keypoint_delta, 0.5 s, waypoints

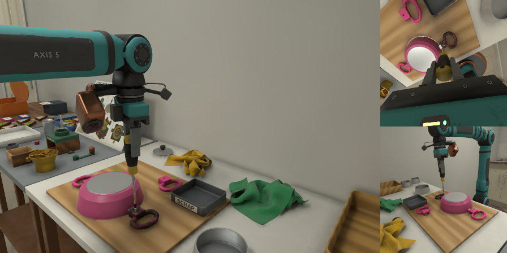R -136 237 591, 0 100 0, 53 0 -85, 31. Camera 440, 1 29 96, 100 -2 0

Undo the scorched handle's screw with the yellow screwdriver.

R500496501537499497463499503
